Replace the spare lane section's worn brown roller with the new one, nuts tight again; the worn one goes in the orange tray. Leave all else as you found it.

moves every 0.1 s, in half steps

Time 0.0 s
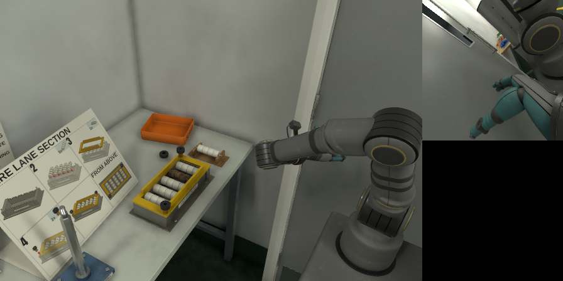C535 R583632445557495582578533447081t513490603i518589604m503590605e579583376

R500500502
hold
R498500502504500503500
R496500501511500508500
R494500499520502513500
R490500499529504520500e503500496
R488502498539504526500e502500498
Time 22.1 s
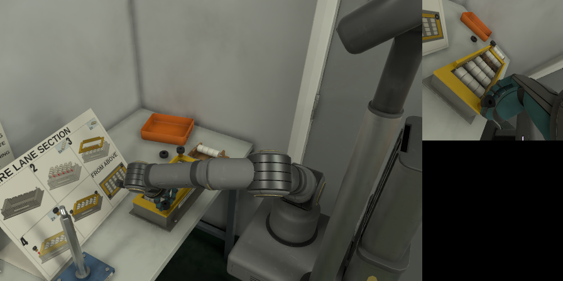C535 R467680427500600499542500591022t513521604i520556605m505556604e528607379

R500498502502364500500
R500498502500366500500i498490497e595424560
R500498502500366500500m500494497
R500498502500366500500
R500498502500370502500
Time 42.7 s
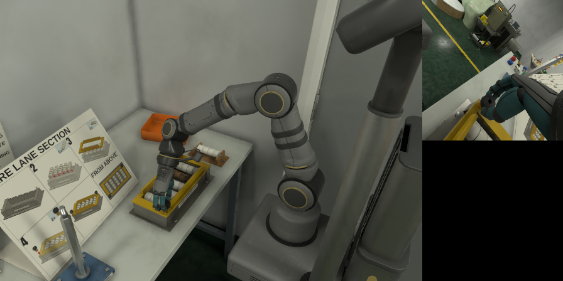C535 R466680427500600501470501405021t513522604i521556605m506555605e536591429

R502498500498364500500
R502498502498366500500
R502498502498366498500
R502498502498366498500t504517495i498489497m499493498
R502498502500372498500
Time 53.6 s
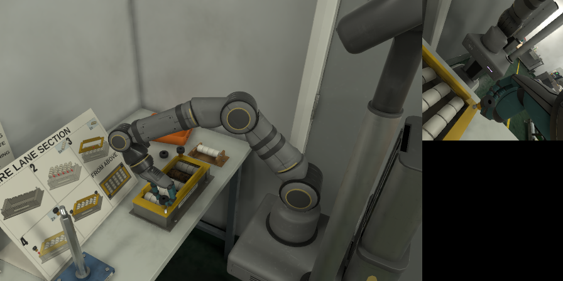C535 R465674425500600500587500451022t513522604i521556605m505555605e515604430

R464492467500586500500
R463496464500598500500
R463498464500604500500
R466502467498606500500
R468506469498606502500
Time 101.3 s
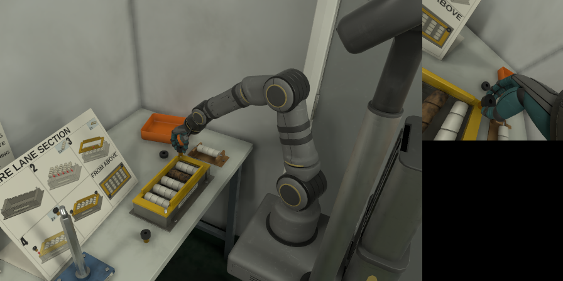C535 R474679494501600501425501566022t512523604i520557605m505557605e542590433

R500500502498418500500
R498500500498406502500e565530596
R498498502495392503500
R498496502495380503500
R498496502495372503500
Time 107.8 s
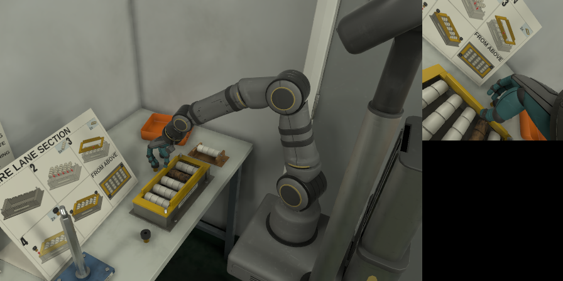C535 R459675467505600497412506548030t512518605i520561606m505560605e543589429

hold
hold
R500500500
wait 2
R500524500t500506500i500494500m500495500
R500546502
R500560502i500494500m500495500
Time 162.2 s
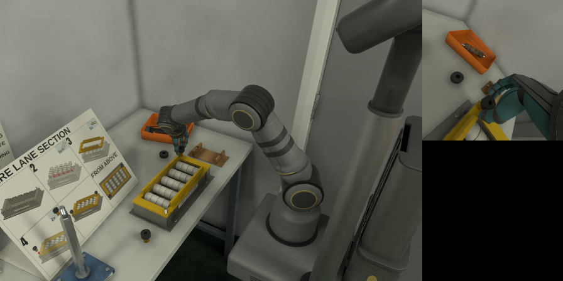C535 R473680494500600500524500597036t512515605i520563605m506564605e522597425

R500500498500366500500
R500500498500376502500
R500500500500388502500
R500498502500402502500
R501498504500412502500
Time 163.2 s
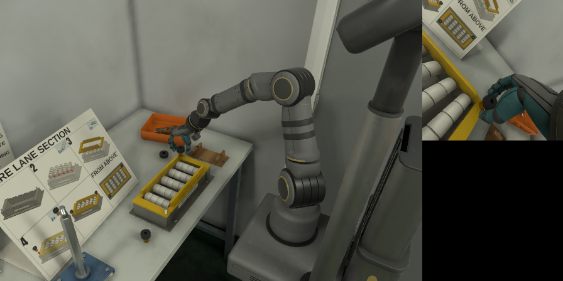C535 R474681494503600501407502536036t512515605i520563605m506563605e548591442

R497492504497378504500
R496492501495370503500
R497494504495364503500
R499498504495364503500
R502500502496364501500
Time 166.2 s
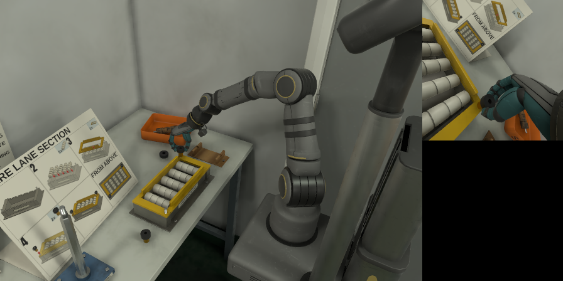C535 R474680494501600499407502537022t511522604i520557605m505556605e549592444

R498500498502594500500
R498500498502586502500
R496498497502580502500e449488432
R496498497502576502500
R496500497500582500500
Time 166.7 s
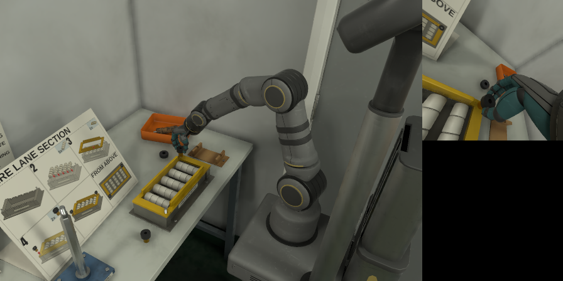C535 R474680494500600499439501579022t510523604i520557605m505556605e541590432

R496500499502598498500
R496498501502616498500
R496498501504628499500
R496498501504634499500
R496498501504636499500
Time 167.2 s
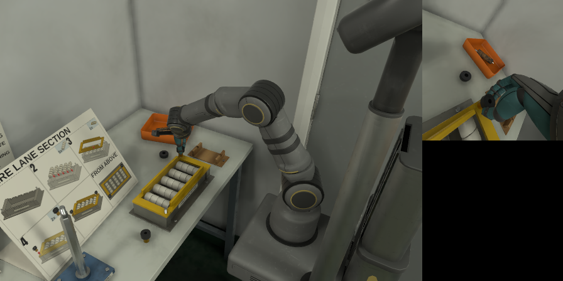C535 R474680494500600499518501598022t510522604i520557605m505556605e527594425

R496498501502638498500
R498498502502638498500
R498498502500638498500
R498498502500636498500
R498500502500630498500
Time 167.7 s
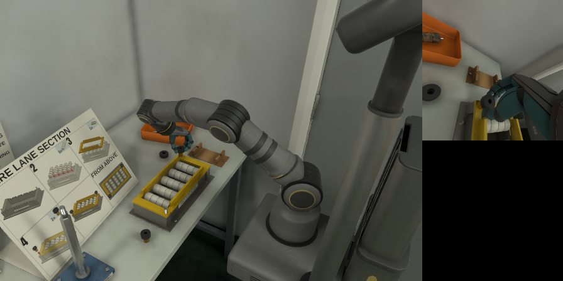C535 R473680494500600500592500539022t510523604i520557605m505556605e509610430

R500500502500614500500t505516496m500492498
R500500502500588500500
R500498502500554500500
hold
hold
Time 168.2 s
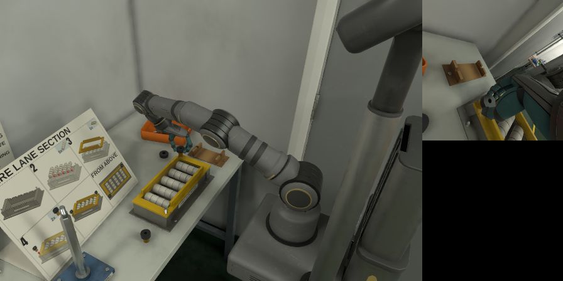C535 R473680494500600500600500491022t511523604i520558605m505556605e505623441

hold
R502500502498498500500t504514496m500493497
R502500502500494500500t502506499i500497500m500497499
R502498502500484500500t500499500i500501500m500501500
R500498502500472500500
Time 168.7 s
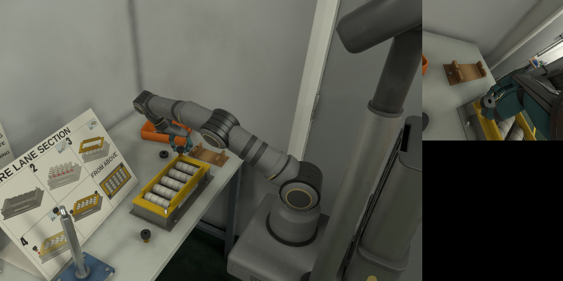C535 R473680494500600500600500495024t511521605i520558605m505557605e505623441

R500498502500452500500t500499500i500502500m500502500
R500500502500432500500t500499500i500503500m500502500e516446458
R502498502500406500500t500496500i500504500m500504500
R500498502500384500500t501494500i500504500m500506500
R500498500500370500500t501496500i500502500
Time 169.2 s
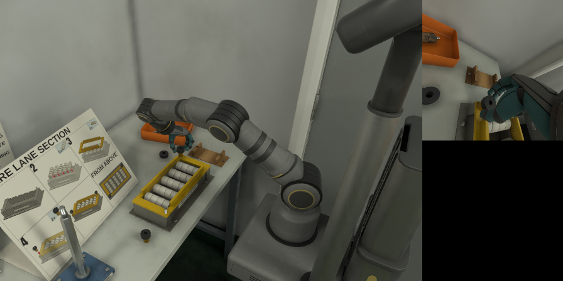C535 R473680494500600500586500552034t512517605i520563605m505562606e509611432

R500498498500364500500m500502500
R500500498500364500500
R500500498500364500500
R500500498500364500500
R500498498500366500500
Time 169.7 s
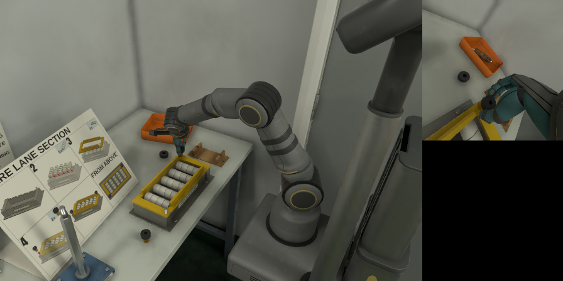C535 R473680494501600499495501600035t512516605i520563605m505563606e529593425

R500498498500376500500
R500500500500388502500
R500500502500400502500
R501498504500412502500
R501496506500420502500
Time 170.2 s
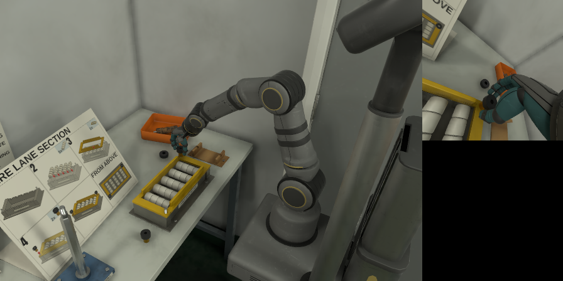C535 R473680493501600500434501575035t512516605i520563605m505563606e539590431

R501496506500424502500
R499498504498416502500
R497498504498404502500e560528591
R497494504495390503500
R495492503495376505500
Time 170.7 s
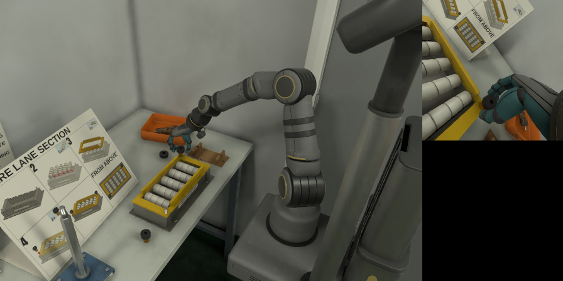C535 R474680494502600501402502518035t512516605i520563605m505563606e551593447

R497492504495368505500
R499496504495364503500
R501498504498364502500
R502500502498366500500
R502500502498366500500
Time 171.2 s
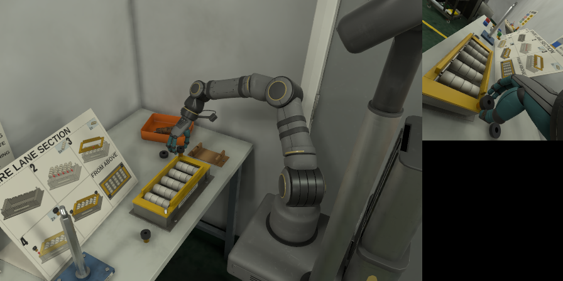C535 R473680494500600502430501429035t512516605i520563605m505563606e551610467

R502500500496366499500
R502502500496372497500
R502502500498388498500
R502502500498416498500
R502500500498450498500
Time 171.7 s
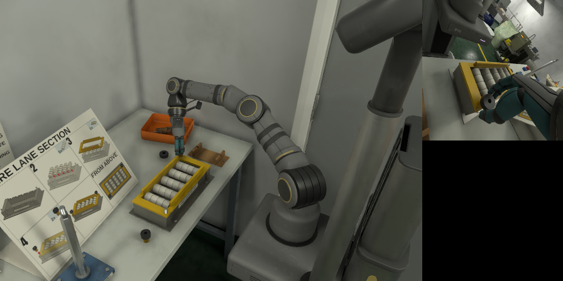C535 R473680494499600500503500400035t512516605i520563605m505563606e531628471

hold
hold
hold
R500498500500502500500t501503500i500499500m500498500
R500498500500506500500t501506500i500495500m500495500
R500498500500516500500m500495500
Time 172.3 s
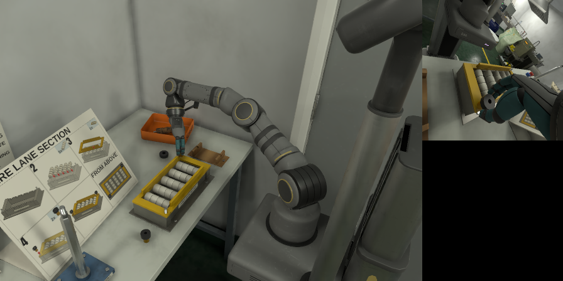C535 R473680494500600500508500400032t513518605i520562605m505562606e528630470

R500498500500528500500t500505500i500496500m501494500
R500500498500548500500t500502500i500495500m501494500
R502500500500568500500t500500499m500494500
R502498500500594500500t501502499i500501500m500499499
R502498500500616500500t502509498i500499499m499498498
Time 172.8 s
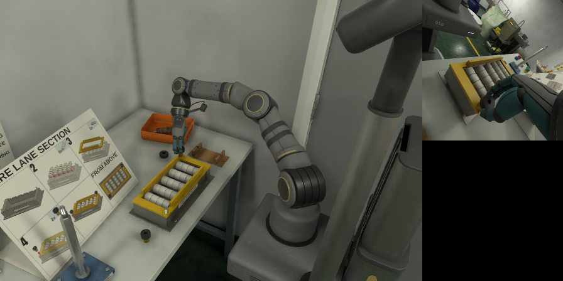C535 R473680494500600500472500404025t512519604i520557605m505555606e538623472

R502498500500630500500t502516497i499496499m500495498
R502498498500636500500t503519495i499493498m500493497
R500498498500638502500
R500498498500638502500i499493498m499492497
R500498498500638502500
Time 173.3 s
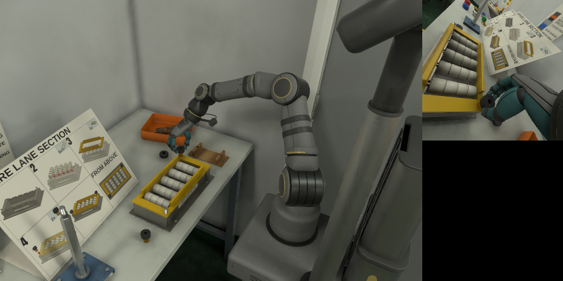C535 R473680494501600500406501467022t511521604i520556605m506555605e554603461

R500500498500634500500
R500500498500620500500
R500500498502606500500
R498500498502594500500
R498498498502586500500e445480419
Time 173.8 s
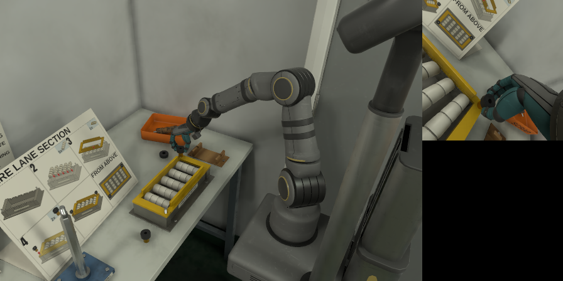C535 R474680494501600500413501549021t512522604i520557605m505555605e547591441

R496498497500582502500
R496498497500578502500
R496500497500586500500e447504448
R496498499502600498500
R496498499504618499500
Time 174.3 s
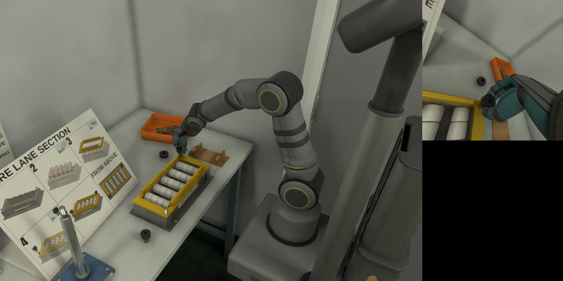C535 R474680494500600498457502590021t511523604i520557605m504556605e537590429

R496498501504630499500
R496498501504634499500
R496498501504636499500
R496498501502636498500
R496498501502636498500
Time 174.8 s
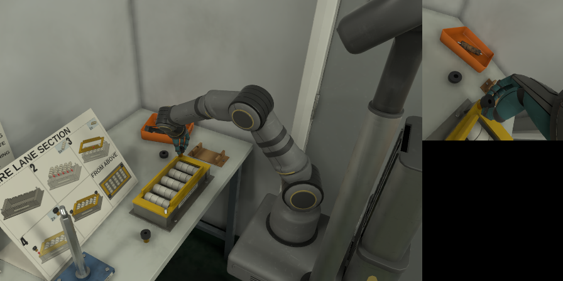C535 R474680494499600500548500588022t511522604i520557605m504555605e519599426

R498498502500636498500
R498498502500636498500
R498498502500630500500
R498498502500612500500
R500498502500586500500
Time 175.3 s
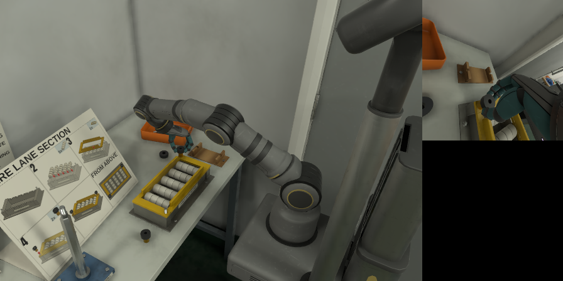C535 R473680494500600501599500513022t511522604i520557605m504555605e506618437

R500498502498550498500t505516496i499492498
hold
hold
R500498502500502500500
hold
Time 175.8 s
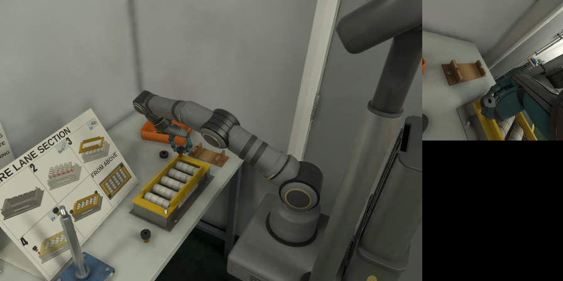C535 R473680494501600500600499491022t512522604i520557605m504555605e505624442

hold
R502498502500498500500t503514496i499493498m500493497
R502498502500494500500t501506499i500497499m500497499
R502498502500484500500t500499500i500501500m500501500
R500498502500472500500t500499500
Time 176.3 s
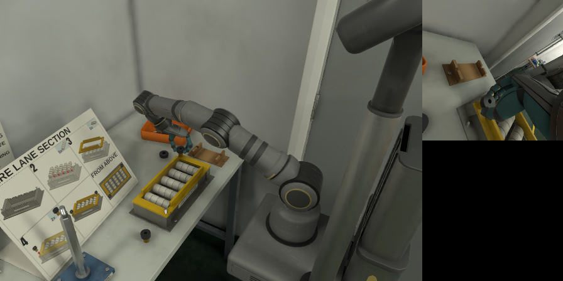C535 R473680494500600500600500493023t512521605i520558605m504556605e505623442

R500498502500450500500t500499500i500502500m500502500
R500498502500430500500t500498500i500502500m500502500
R500498500500404500500t500495500i500505500m500505500
R500498500500384500500i500505500m501507500
R500498500500370500500t501496500i500503500
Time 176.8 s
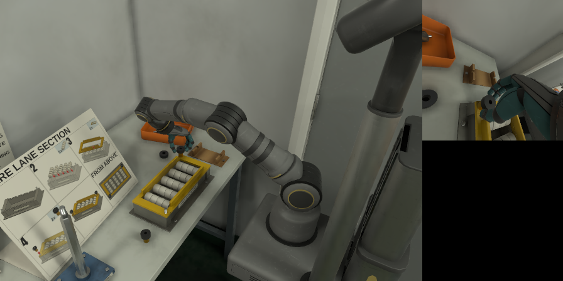C535 R473680494500600500590500544033t512517605i520563605m504561605e509611432

R500498500500366500500m501502500
R500500500500364500500
R500500498500364500500
R500500498500364500500
R500500498500366500500
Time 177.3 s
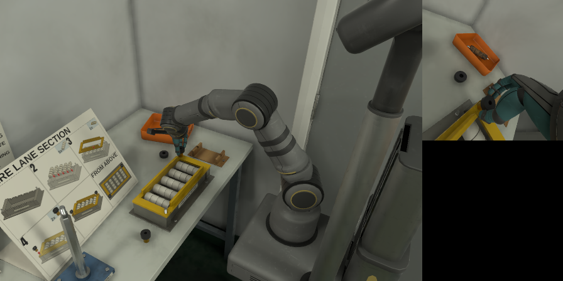C535 R473680494501600500514500599036t513515605i520564605m505563605e525595425

R500500498500376502500
R500500500500388502500
R500498500500400502500
R501498504500412502500
R501496506500420502500
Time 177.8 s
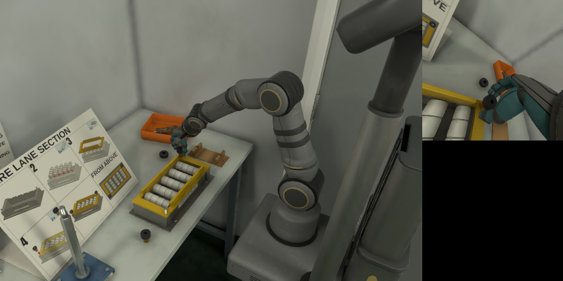C535 R474681493501600500438501579036t513515605i520564605m505563605e539590431

R501496506500424502500e552506562
R499496504498416502500
R498496502498402502500
R495496503497388504500
R495492503497376504500
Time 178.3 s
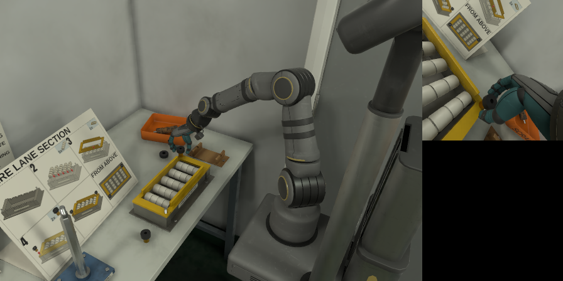C535 R474681494502600501402502517036t513515605i520564605m505563605e552595451

R495494503495370503500
R497494504495366503500
R500498502496364501500
R502498502496364501500
R502500502498366500500
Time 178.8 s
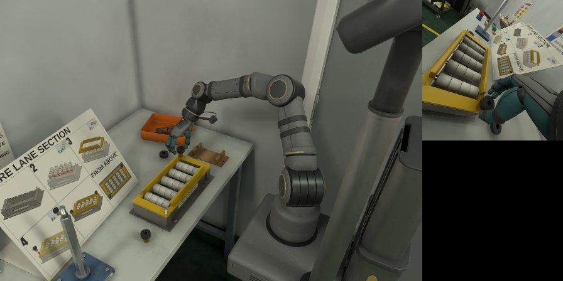C535 R473680494500600501424501436036t513515605i520564605m505563605e550609466

R502502502498366500500
R502502502498372498500
R502502500498388498500
R502500500498416498500
R502500498498450498500
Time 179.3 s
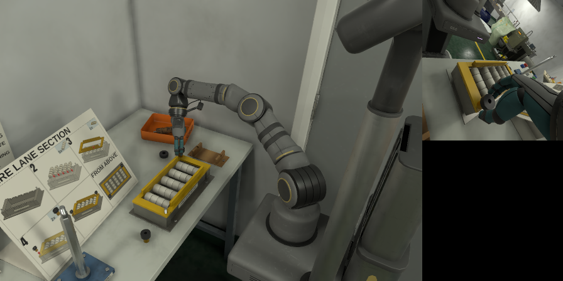C535 R473680494499600500499500400036t513515605i520564605m505563605e531627471

hold
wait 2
R500498500
hold
hold
R500500500500502500500t500505500i500496500m500495500
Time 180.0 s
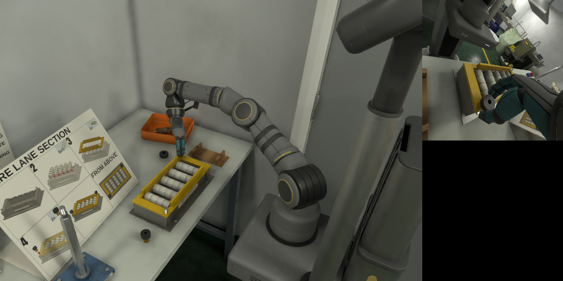C535 R473680494500600500509500400036t513515605i520564605m505563605e528630470

R500500502500506500500t500506500
R500500502500516500500i500496500m500495500
R500498500500528500500t500505500i500496500m500494500
R500498500500548500500t500504500i500496500m500495500
R500498500502568500500t500499500i500496500m500494500
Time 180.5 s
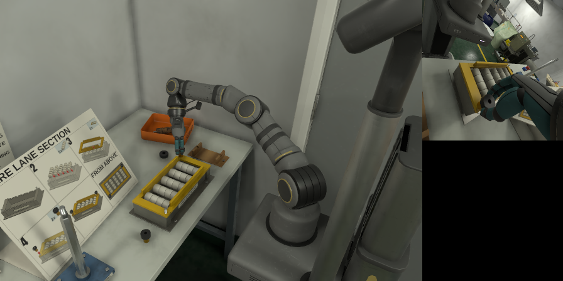C535 R473680494500600500495500400024t512520605i520558605m505556606e531627471

R500498500500594500500t501502499i500501500m500498499
R502498500500616500500t502508498i500498499m500496498
R502498500500630502500t502516496i499496499m500495497
R502498500500636502500t503519495i499493498m499493497
R502498498500636502500
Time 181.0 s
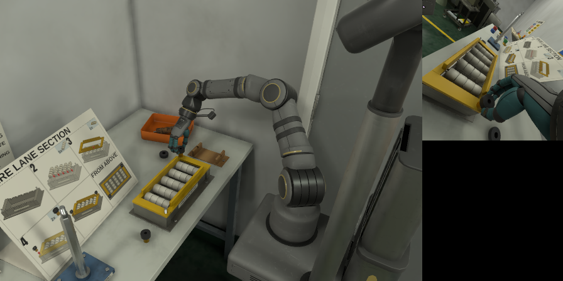C535 R473680494500600501425501433022t511521604i520557605m506555605e549610467

R500498498500638500500m499493497
R500498498500636500500
R500500498500634500500
R501500496502620500500
R501500496502604500500
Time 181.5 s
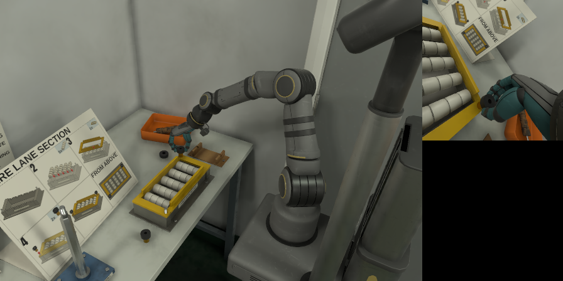C535 R474680494501600500403501523021t511522604i520557605m505555605e551594448

R499500496502592500500
R498498498500584502500
R496498497500582502500e449490432
R496498497502578500500
R496500497502584500500
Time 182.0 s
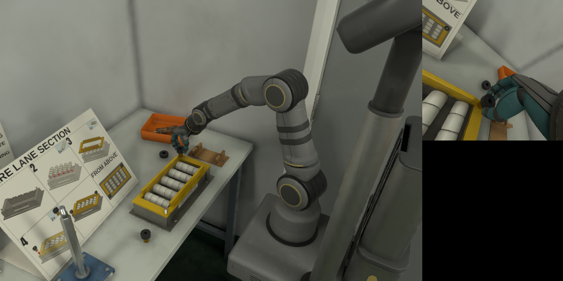C535 R474680494500600499434501575021t511523604i520557605m505555605e541590432

R496498497502598498500
R496498499502616498500t505515496i499492499
R496498501504628499500
R496498501504634499500
R496498501504636499500
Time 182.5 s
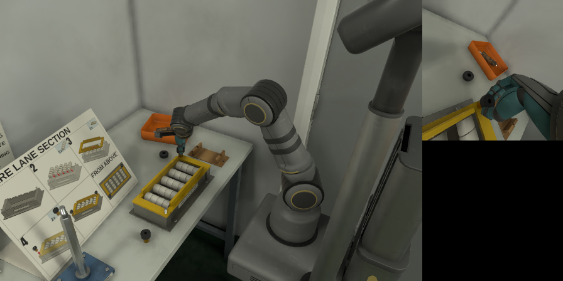C535 R474680494500600499509501600021t512522604i519557605m505555605e526594424

R496498501502636498500
R496498501502636498500
R496498501502636498500
R496498501500636498500
R496500501500632500500
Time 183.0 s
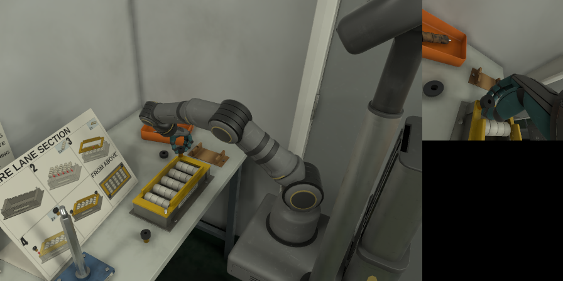C535 R474680494500600500588500548022t511522604i519556605m504555605e508611429

R498500502500614500500
R498500502500588500500
R500498502498554500500
hold
hold
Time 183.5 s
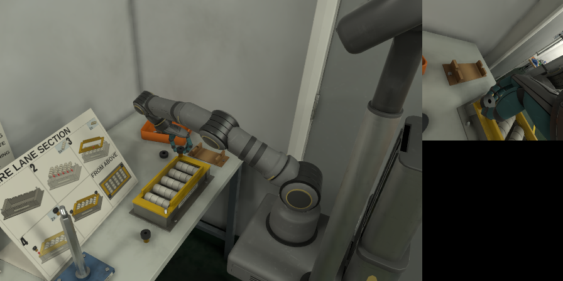C535 R473680494500600500600500491021t511522604i519557606m504555605e504624441

hold
R500498502500498500500t504515496i499493498m500493498
R499498504500494500500t502507499i500497499m500497499
R500498502500484500500t500499500i500501500m500501500
R500498502500470500500i500501500
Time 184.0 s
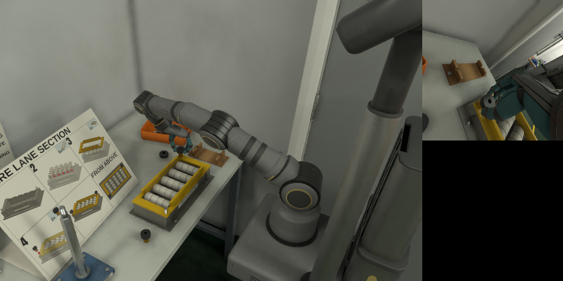C535 R473680494500600500600500493023t511521605i519558605m504556605e504624441

R500498502500450500500t500498500i500502500m500502500
R500500502500430498500t500498500i500502500m500502500
R500498502500404500500t500496500i500504500m500504500
R500498500500384500500t501495500i500504500m501506500e544412433
R500498500500370500500m501506500
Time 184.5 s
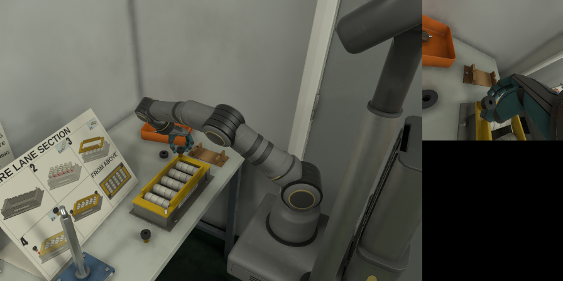C535 R473680494500600500590500544031t511517605i519562606m504561605e508612430

R500498498500366500500t501498500m501503500
R500498498502364500500
R500500498500364500500t501500500
R498500498500364500500m500499500
R500500498500366500500
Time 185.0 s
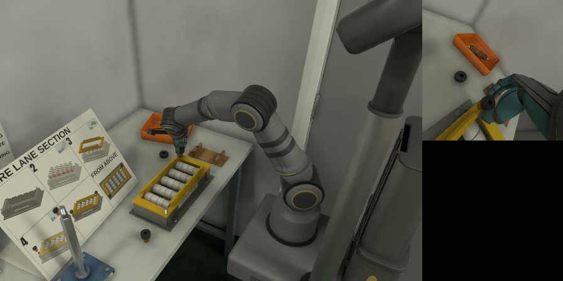C535 R473680494501600500514500599036t512515605i519563606m505564606e524595423

R500500500500378500500
R500500500500390502500
R500498502500402502500
R501498504500412502500
R501496504500420502500
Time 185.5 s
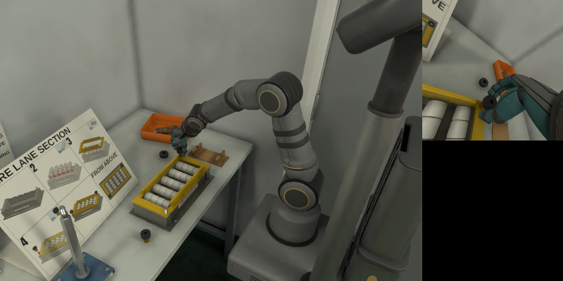C535 R473681493501600500439501579035t513515605i519563606m505563605e539590430

R501496504500424502500e550502562
R499496504498418502500
R497496504498404502500
R495496503498390502500
R495494503497378504500
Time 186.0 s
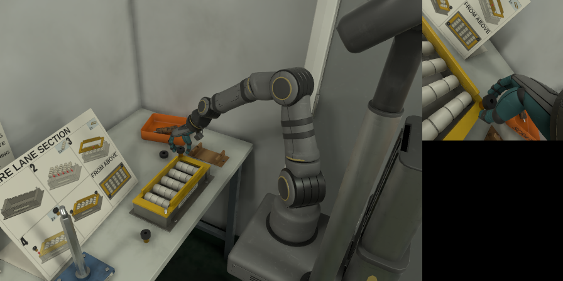C535 R474681494503600501404502527035t513515605i519563606m505563605e549592445

R495494503495370503500
R497496504495366503500
R499496504496364501500
R502498502496364501500
R504500503496366499500
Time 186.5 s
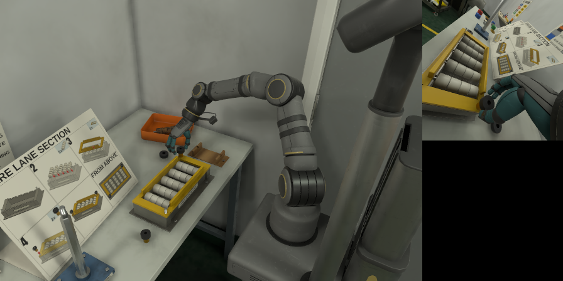C535 R473680494500600502422501437035t513515605i519563606m505563605e549608465

R502500500496366499500
R502500500498370498500
R502500500498386498500
R502500500498412498500
R502500500498448498500
